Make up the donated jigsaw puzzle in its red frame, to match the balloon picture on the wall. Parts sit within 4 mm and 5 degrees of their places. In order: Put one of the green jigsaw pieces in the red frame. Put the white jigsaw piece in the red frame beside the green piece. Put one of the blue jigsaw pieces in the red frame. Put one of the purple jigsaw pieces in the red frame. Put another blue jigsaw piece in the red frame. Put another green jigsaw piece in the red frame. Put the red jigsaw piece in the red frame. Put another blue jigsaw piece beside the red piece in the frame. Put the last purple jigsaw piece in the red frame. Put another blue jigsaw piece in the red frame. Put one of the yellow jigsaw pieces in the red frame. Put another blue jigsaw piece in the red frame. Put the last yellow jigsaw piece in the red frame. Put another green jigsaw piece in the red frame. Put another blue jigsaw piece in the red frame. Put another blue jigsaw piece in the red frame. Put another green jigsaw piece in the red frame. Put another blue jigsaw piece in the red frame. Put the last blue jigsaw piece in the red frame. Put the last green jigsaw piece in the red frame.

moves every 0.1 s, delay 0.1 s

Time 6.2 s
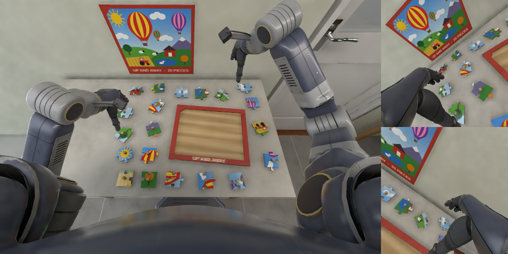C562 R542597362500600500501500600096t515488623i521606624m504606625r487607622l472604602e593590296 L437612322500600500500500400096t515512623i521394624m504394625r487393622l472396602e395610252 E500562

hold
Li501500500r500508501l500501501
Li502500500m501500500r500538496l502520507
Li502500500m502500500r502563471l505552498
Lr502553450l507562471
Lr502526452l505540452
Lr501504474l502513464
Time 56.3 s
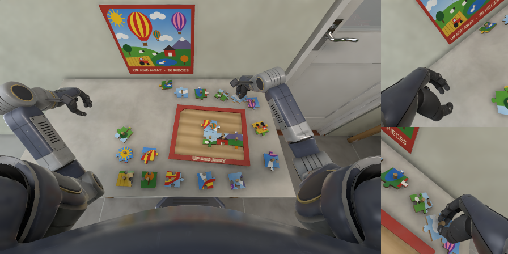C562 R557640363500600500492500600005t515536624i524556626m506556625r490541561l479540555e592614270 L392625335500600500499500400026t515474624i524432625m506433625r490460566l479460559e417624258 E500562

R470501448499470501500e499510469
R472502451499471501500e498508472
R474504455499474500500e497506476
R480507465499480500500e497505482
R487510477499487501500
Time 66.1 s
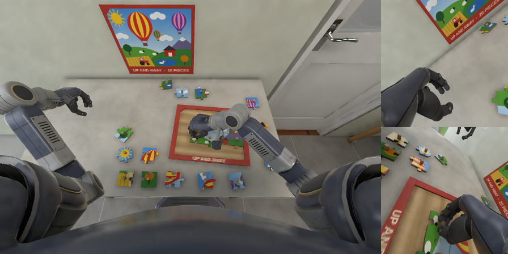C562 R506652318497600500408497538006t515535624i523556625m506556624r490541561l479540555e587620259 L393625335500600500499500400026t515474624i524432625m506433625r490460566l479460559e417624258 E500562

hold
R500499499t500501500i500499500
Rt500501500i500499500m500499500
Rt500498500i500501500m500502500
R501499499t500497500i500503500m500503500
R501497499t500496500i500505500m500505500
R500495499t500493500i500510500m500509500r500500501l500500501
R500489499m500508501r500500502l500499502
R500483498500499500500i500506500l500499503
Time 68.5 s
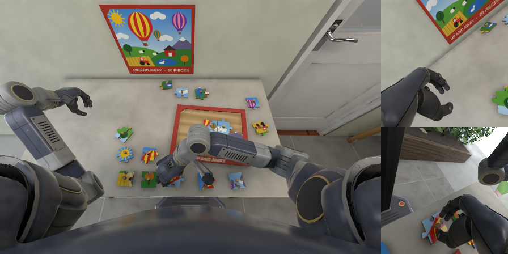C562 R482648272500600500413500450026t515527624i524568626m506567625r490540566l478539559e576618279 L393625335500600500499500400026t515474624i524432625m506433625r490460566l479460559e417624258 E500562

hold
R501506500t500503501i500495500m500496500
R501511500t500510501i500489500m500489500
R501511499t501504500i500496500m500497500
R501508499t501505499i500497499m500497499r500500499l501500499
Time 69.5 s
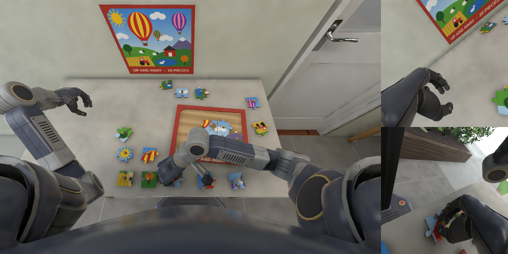C562 R481653272500600500413500451007t515536624i524558625m506559625r490541565l479539558e577619277 L393625335500600500499500400026t515474624i524432625m506433625r490460566l479460559e417624258 E500562

Rr500500499l500500499
Rt500504499m500498499r499500497l500500497
R501498499
R501491499r500500497l501501498
R501482501i499498499r500501498e499495510
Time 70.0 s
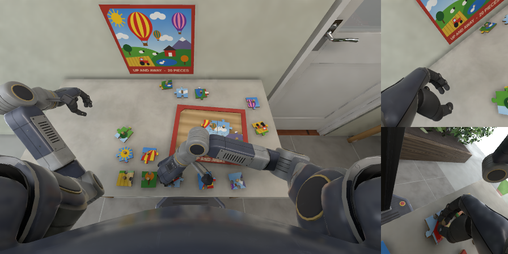C562 R482653272500600499413500451005t515537624i524556626m506557625r490540563l478539557e577619277 L393625335500600500499500400026t515474624i524432625m506433625r490460566l479460559e417624258 E500562

R504478507501505500500l500501499
R507477515501512500500
R512480525500519500500
R516486533500524500500
R518492538500527500500
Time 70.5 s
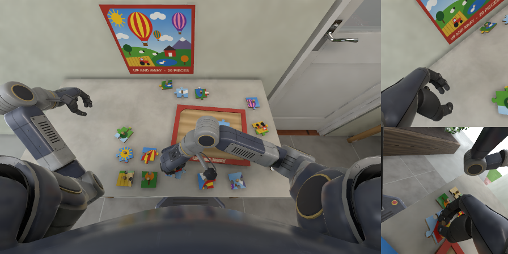C562 R485642281500600500404500471005t515537624i524556625m506557625r490541561l478540555e579617278 L393625335500600500499500400026t515474624i524432625m506433625r490460566l479460559e417624258 E500562

R518497540500529500500
R518500541500530500500
R518500541500530499500
R518500541501530499500
R518500541501530500500
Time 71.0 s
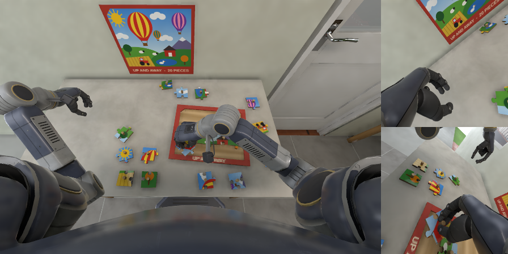C562 R495640304500600499404500527005t515537624i524556625m506557625r490541561l478540555e584620268 L393625335500600500499500400026t515474624i524432625m506433625r490460566l479460559e417624258 E500562

R519499541501530500500
R518500540500530500500
R517502538500528500500
R515503534501525499500
R511506526501519499500e496500505
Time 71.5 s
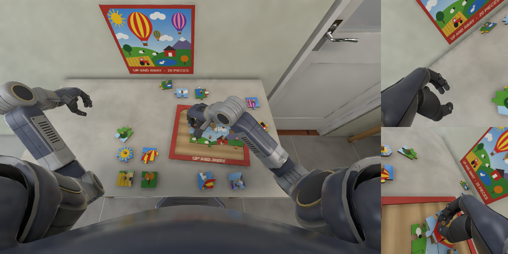C562 R505641327499600499434500575005t515537624i524556625m506557625r490541561l478540555e580622265 L393625335500600500499500400026t515474624i524432625m506433625r490460566l479460559e417624258 E500562

R507509516501513500500e497501501
R503513507501506500500
R501515501
R501510499
R500504498
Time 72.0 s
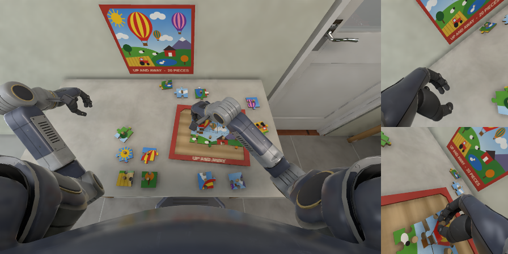C562 R508648334500600500447500585005t515537624i524556625m506557625r490541561l478540555e578623264 L393625335500600500499500400026t515474624i524432625m506433625r490460566l479460559e417624258 E500562

R500501499
hold
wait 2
R501500498500501500500
R500501497
R500502498
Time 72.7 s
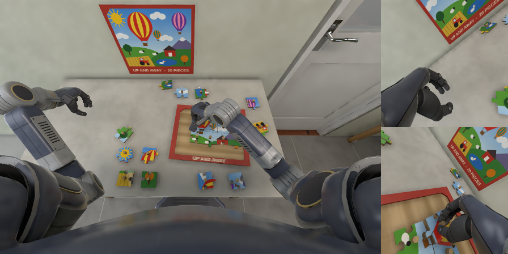C562 R508648333500600500447500585005t515537624i524556625m506557625r490541561l478540555e577624263 L393625335500600500499500400026t515474624i524432625m506433625r490460566l479460559e417624258 E500562

R501503499
R501505499
R501506499
R501505499
R500504499500501500500
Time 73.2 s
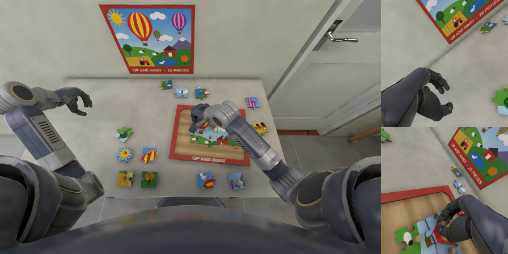C562 R508651333500600500447500585005t515537624i524556625m506557625r490541561l478540555e577625261 L393625335500600500499500400026t515474624i524432625m506433625r490460566l479460559e417624258 E500562

hold
R501500499
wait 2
Rt501503499i500499500
R501499499t500501500i500499500m500499500
Rt500499500i500501500m500501500
Rt500498500i500502500m500502500
R500498499t500496500i500504500m500504500
R500495499t500495500i500505500m500505500
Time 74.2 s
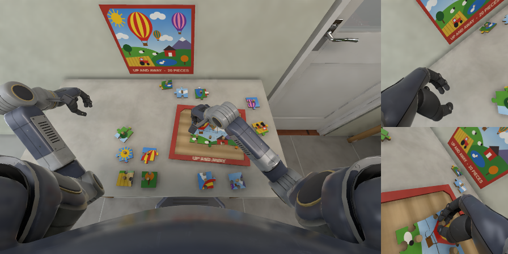C562 R508652333500600499448500585007t515536624i524557626m506558625r490541561l478540555e576625261 L393625335500600500499500400026t515474624i524432625m506433625r490460566l479460559e417624258 E500562

R501488499t500492500i500509500m500508500r500500502l500500502
R500482499l501499503
R493480494500499500500r500500502
R483482488500497500500t500498500r500500502l501499502
R473489482500495500500r500500502e495496517
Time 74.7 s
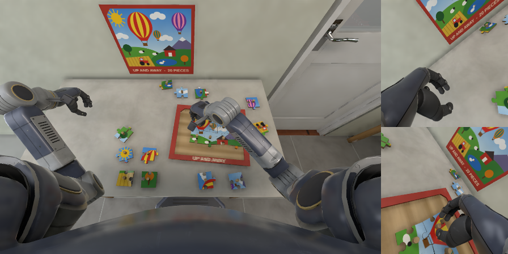C562 R506645332500600500448500585025t515527624i524567626m506567625r490541563l479540558e577624265 L393625335500600500499500400026t515474624i524432625m506433625r490460566l479460559e417624258 E500562

R465496476500494500500l500500501e491498515
R460499473500493500500r500499501l500500501e485499515
R457499471500493500500e482498517
R457500471500493500500e480497519
R457500471500492501500e477496519
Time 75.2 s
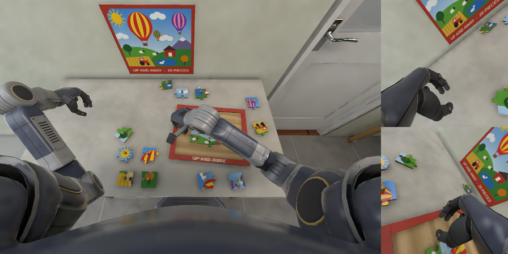C562 R486642319501600500438501578026t515526624i524567626m506567625r490540566l479539560e570622274 L393625335500600500499500400026t515474624i524432625m506433625r490460566l479460559e417624258 E500562

R457499471501492501500e475495520
R457500471500493501500e472493519
R460505472500493501500e472494514
R464511475500494501500e475496509
R473513481500495501500
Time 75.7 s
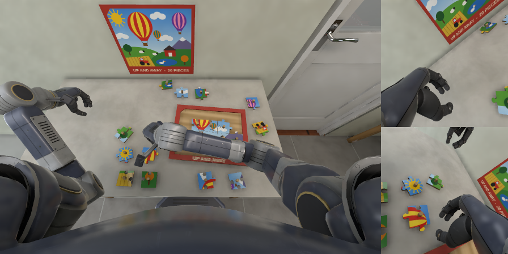C562 R462643304500600500427501569026t515526624i524567626m506567625r490540566l479539560e555619285 L393625335500600500499500400026t515474624i524432625m506433625r490460566l479460559e417624258 E500562

R483513487
R493508494
R499502498500499501500
R501500499
hold
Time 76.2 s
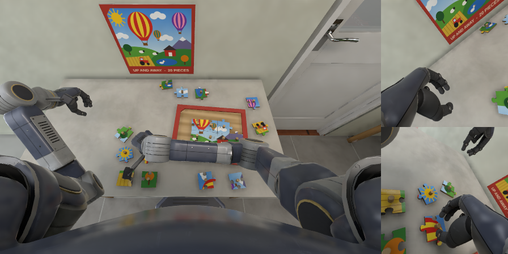C562 R453648298500600500424500565026t515526624i524567626m506567625r490540566l479539560e550618286 L393625335500600500499500400026t515474624i524432625m506433625r490460566l479460559e417624258 E500562

R501500499t500504500i500495500m500496500
R501505499t500511500i500489500m500489500
R502511499t500504499i500497499m500498499l500500499
R502511499t500501500i500496499m500498500l501500500
R501508499t500503500i500497500m500496500l501500500
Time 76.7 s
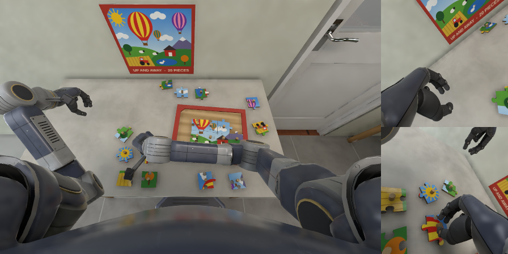C562 R454651298500600500424500565012t515534624i524560626m506560625r490540566l479539559e550619284 L393625335500600500499500400026t515474624i524432625m506433625r490460566l479460559e417624258 E500562

R501504499t500502501m500496501l500500501
R501501499t500504500m500496500
Ri499498499l499500500
Rt500505499i499497499m500497499r500501498l500500498
Rr500500497
Rr500500497l501501497
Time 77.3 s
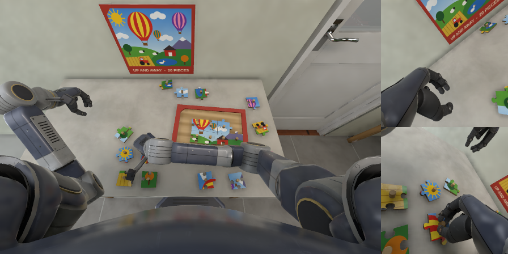C562 R454653298500600500424500565006t515536624i523556625m506557625r490540564l478539559e551620283 L393625335500600500499500400026t515474624i524432625m506433625r490460566l479460559e417624258 E500562

Rr500500497
R501498500r500501498l500501498
R501491499
R502483500
R509478506
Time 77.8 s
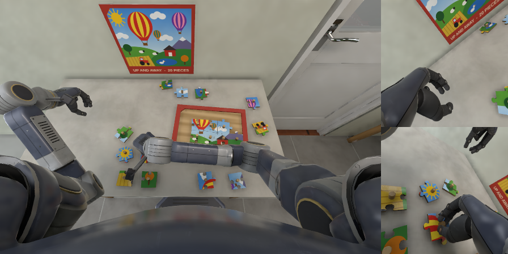C562 R454651298499600500424500565006t515536624i523556625m506557625r490541561l478540556e551620284 L393625335500600500499500400026t515474624i524432625m506433625r490460566l479460559e417624258 E500562

R517476515
R528479525e520495506
R538484532500501499500e528496502
R543492537e532499495
R544498539e532500491
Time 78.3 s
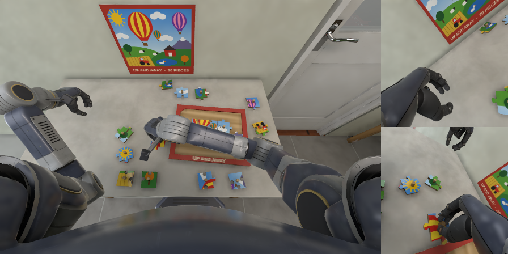C562 R468641311500600500424500565006t515536624i523556625m506557625r490541561l478540556e559618286 L393625335500600500499500400026t515474624i524432625m506433625r490460566l479460559e417624258 E500562

R545499539e530499491
R546499539e528497492
R546500540e525495495
R545500540500501500500e522493497
R542501537e519493499
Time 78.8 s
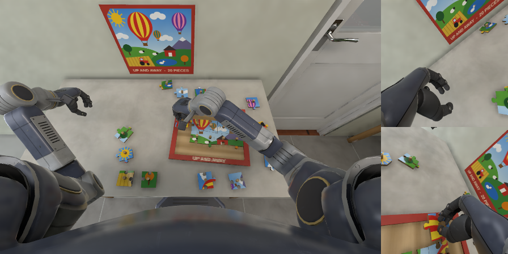C562 R493641334500600500424500565006t515536624i523556625m506557625r490541561l478540556e575617281 L393625335500600500499500400026t515474624i524432625m506433625r490460566l479460559e417624258 E500562

R538503533e516493500
R529506525
R519509516
R509513507
R503515501
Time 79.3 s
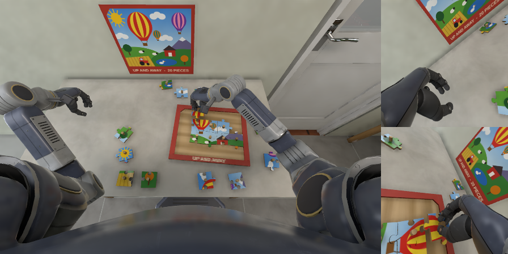C563 R509644348500600500425500566006t515536624i523556625m506557625r490541561l478540556e582614280 L393625335500600500499500400026t515474624i524432625m506433625r490460566l479460559e417624258 E500562

R501510499
R500504499
R500501499
hold
hold
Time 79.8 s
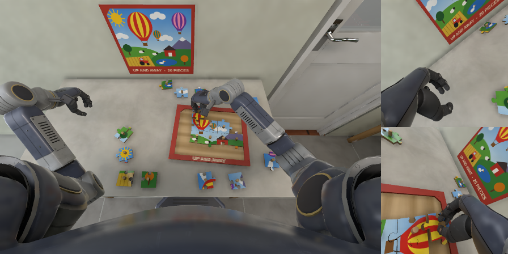C562 R509648348500600500425500566006t515536624i523556625m506557625r490541561l478540556e582616278 L393625335500600500499500400026t515474624i524432625m506433625r490460566l479460559e417624258 E500562

hold
R501500499500501500500
R501501499500502501500
R500505498
R500508499
R501507499
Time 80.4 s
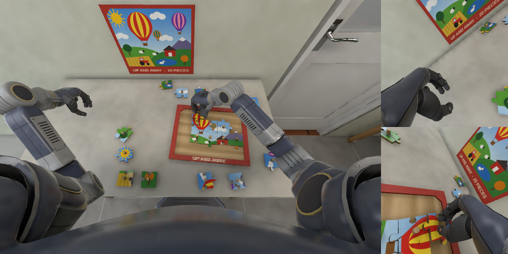C562 R509650348499600500426500567006t515536624i523556625m506557625r490541561l478540556e581616277 L393625335500600500499500400026t515474624i524432625m506433625r490460566l479460559e417624258 E500562

R501504499
hold
R500500499
R500500499
hold
Rt501503499i500499500
Rt500501500m500499500
R501499499t500499500i500501500m500501500
Rt500498500i500502500m500502500
Rt500496500i500504500m500504500
R500497499t500495500i500505500m500505500
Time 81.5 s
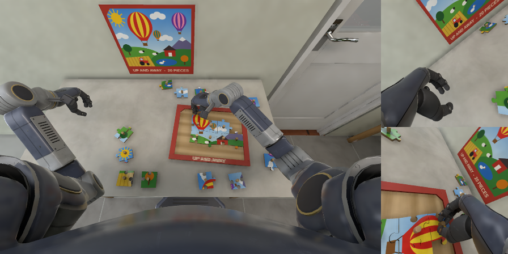C562 R509652348499600500426500567008t515535625i523557625m506558625r490541561l478540556e581617276 L393625335500600500499500400026t515474624i524432625m506433625r490460566l479460559e417624258 E500562

R500494499t500492500i500509500m500509500r500500502l500500501
R501489500m500507500r500499503l500500502
R501483501500501500500i500505500
R502480510500505500500r500500502l500500502
R503481522500509500500r500500502
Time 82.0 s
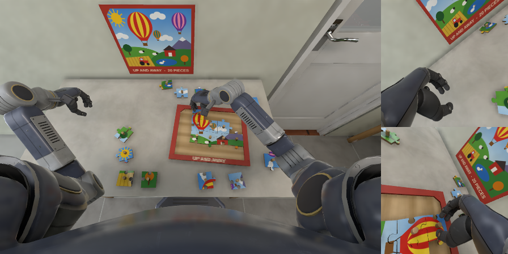C562 R509647348499600500426500568026t514526624i523567625m506567625r490540564l478540557e581616278 L393625335500600500499500400026t515474624i524432625m506433625r490460566l479460559e417624258 E500562

R505488538500515500500e495484527
R507497549500520500500l501499501e490482529
R507505553501522500500e485484527
R506510550501521500500
R505513539501516500500
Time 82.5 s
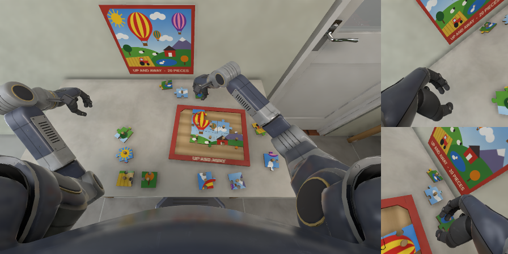C563 R512643370499600499450500587027t514526624i523567625m506568625r490540566l479539559e577608292 L393626335500600500499500400026t515474624i524432625m506433625r490460566l479460559e417624258 E500562

R504514525501511499500
R503509511
R502502502501502500500
hold
R501500499501500500500
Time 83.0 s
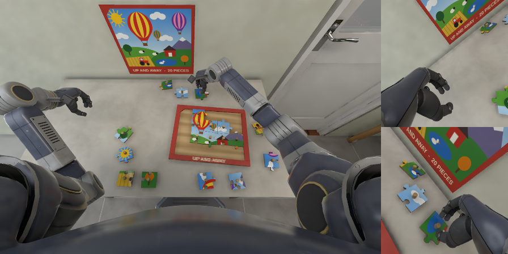C563 R513648383500600499467501594027t514526624i523567625m506568625r490540566l479539559e571605297 L393625335500600500499500400026t515474624i524432625m506433625r490460566l479460559e417624258 E500562

hold
R501501499t501505500i500496500m500496500
R501506499t501509500i500491500m500491500
R501511499t501505499i500498499m500498499r500500499l500500499
R501511499t500502500i500497500m500497500r499500500l500500501
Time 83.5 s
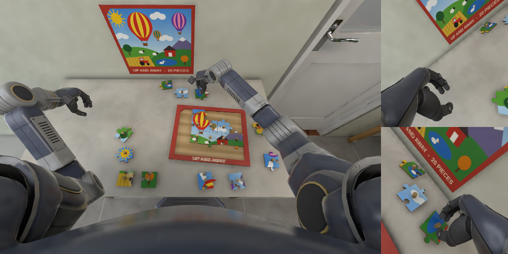C563 R513650383500600500467500594019t515530625i524563626m506564626r490540566l479539559e571605297 L393626335500600500499500400026t515474624i524432625m506433625r490460566l479460559e417624258 E500562

R501508499t500504500i500495500m500495500l500500501
R500504499t500503500i500497500m500496500r500500501
Rt500504500i500496500m500496500
Rt500503499i500498499m500498499r500500499l500500499
Rt500504499r500500497l500500497
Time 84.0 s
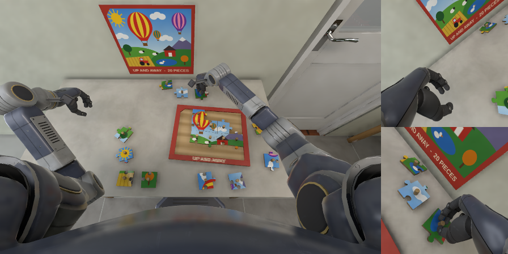C563 R513654383500600500467500594008t515535624i524558625m506558625r490540566l479539560e570606296 L393625335500600500499500400026t515474624i524432625m506433625r490460566l479460559e417624258 E500562

Rt500504499i500497499m500498499
Rr500500497l501500497
Rr500501498
R501498499r500501498l500501498
R501491499
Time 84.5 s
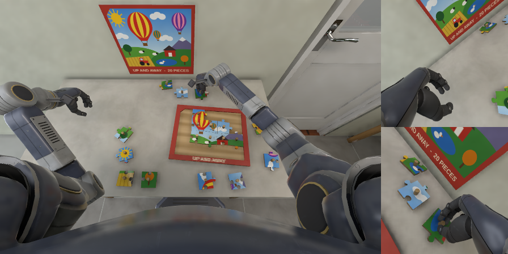C563 R513654383500600500467500594005t515536624i524556625m506557625r490540562l479539556e570606296 L393625335500600500499500400026t515474624i524432625m506433625r490460566l479460559e417624258 E500562

R501482497r500501499
R503477488500495500500
R507477477500489500500
R510480464500483500500e525506483
R513485453500478500500e528508476
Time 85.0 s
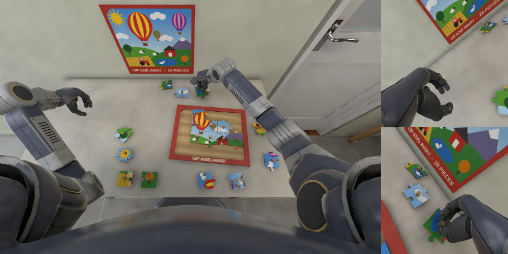C563 R515645378500600501459500591005t515536624i524556625m506557625r490541561l478540555e575607294 L393626335500600500499500400026t515474624i524432625m506433625r490460566l479460559e417624258 E500562

R515492446499474500500
R515498443499472500500
R515500442499472500500
R515500442499472500500
R514501442499471500500e514507468
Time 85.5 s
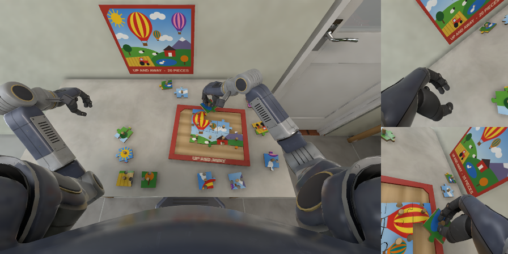C562 R522640350500600501422499562005t515536624i524556625m506557625r490541561l478540555e587614276 L393625335500600500499500400026t515474624i524432625m506433625r490460566l479460559e417624258 E500562

R514501442498471500500
R515500442498472500500
R515501442499472500500
R514502446499473499500e507501472
R513504451499475499500e508498476
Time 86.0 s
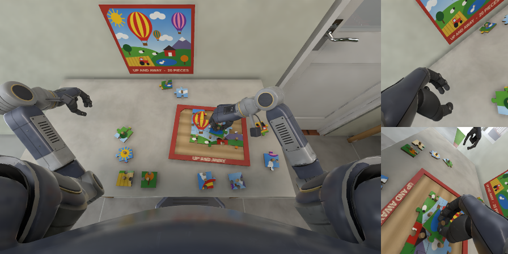C562 R530640318500600501401499513005t515536624i524556625m506557625r490541561l478540555e592618256 L393625335500600500499500400026t515474624i524432625m506433625r490460566l479460559e417624258 E500562

R510507462498481500500
R506510475498488500500
R504514487499494500500
R502516495t501504499
R500511499
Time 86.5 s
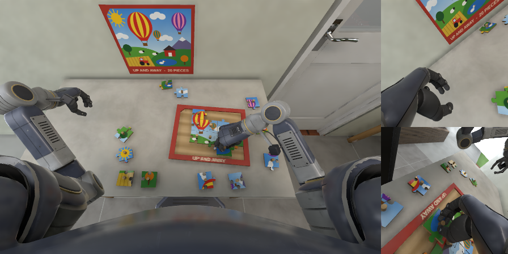C562 R534645301500600501401500483005t515536624i524556625m506557625r490541561l478540555e593618245 L393625335500600500499500400026t515474624i524432625m506433625r490460566l479460559e417624258 E500562

R500505500
hold
hold
hold
R501500499499499500500
R502501499
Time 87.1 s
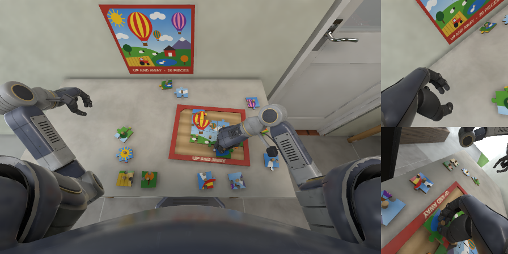C562 R534648301500600500401500483005t515537624i524556625m506557625r490541561l478540555e593619244 L393625335500600500499500400026t515474624i524432625m506433625r490460566l479460559e417624258 E500562

R501504499
R500508499
R500507499
R501505500
hold
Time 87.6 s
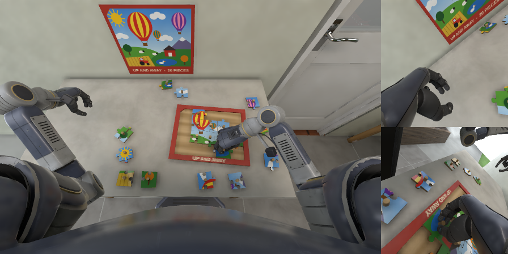C562 R535651301500600499402500482005t516537624i524556625m506557625r490541561l478540555e592619244 L393625335500600500499500400026t515474624i524432625m506433625r490460566l479460559e417624258 E500562

R500500499
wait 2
Rt501502500i499499500m500499500
R500499499t499500500i500500501m500500501
Rt500499500i500502500m500502500
R500499499t500497500i500503500m500503500
R500498499t500496499i500504499m500504499
R500495499t500492500i500508500m500508500r500500501l500500501
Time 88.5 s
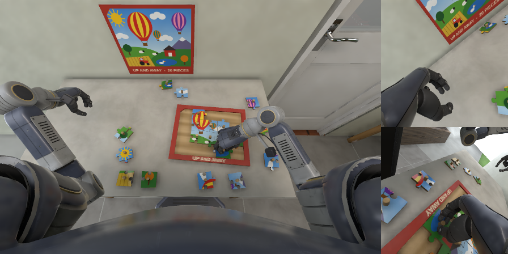C562 R535651301500600499402500482008t516535624i524558625m506559625r490541561l478540555e592619244 L393625335500600500499500400026t515474624i524432625m506433625r490460566l479460559e417624258 E500562

R501489499t500493500i500508500m500507500r500500502l500499502
R501483499t500494500l501499503
R500478499m500502500r500500502l501499503
R500477499r500500502
R500486499r500500502
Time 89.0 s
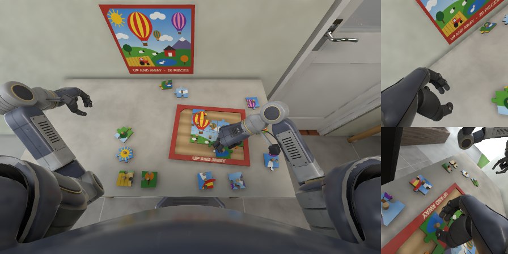C562 R535644301500600499402500482026t515526624i524567625m506567625r490541563l479539558e594618247 L393625335500600500499500400026t515474624i524432625m506433625r490460566l479460559e417624258 E500562

Rl500500501
R501499499r500499501
Rr500499501
R500500499 B499500500
B491499500
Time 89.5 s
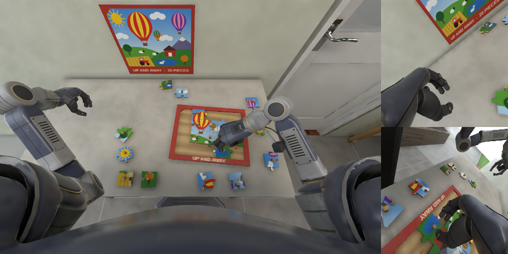C562 R535640301500600499402500482026t515526624i524567625m506567625r490540565l479539559e595617248 L393625335500600500499500400026t515474624i524432625m506433625r490460566l479460559e417624258 E500562

B478496500
B463494501
B452492501
B447491501
B448491501
